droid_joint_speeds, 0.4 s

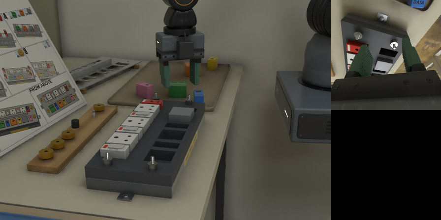R joints -21 18 119 1 43 89, 422 143 96, -1 1 -100, -93 -37 0, 56. Torso joints 475. Base. Camera 345 1098 381, 11 -93 -35, -99 -11 -1

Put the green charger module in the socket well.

[0.49, -0.07, 0.10, -0.01, -0.02, -2.12, 0.41, 0.000, 0.000, 0.000, 0.000]
